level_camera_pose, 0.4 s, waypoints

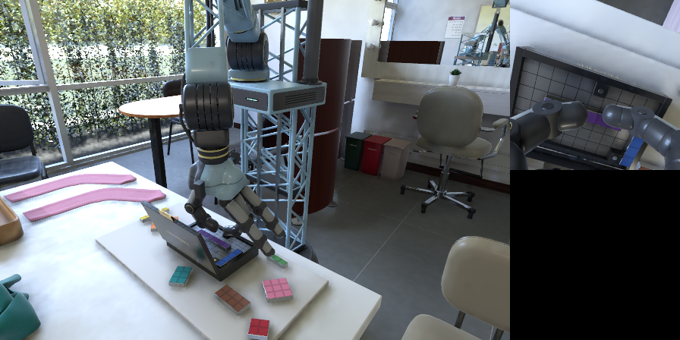R -72 384 583, 3 100 8, 91 0 -42, 13, tips 0 -19 158, 30 125 157, 0 18 161, -30 125 156. Base. Camera 438, 0 38 92, 100 -1 0
R482596396503600508591500458013t500500500i500500500m500500500r500500500 B500500500

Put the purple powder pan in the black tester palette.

R483597396501600501575500434015i500499501
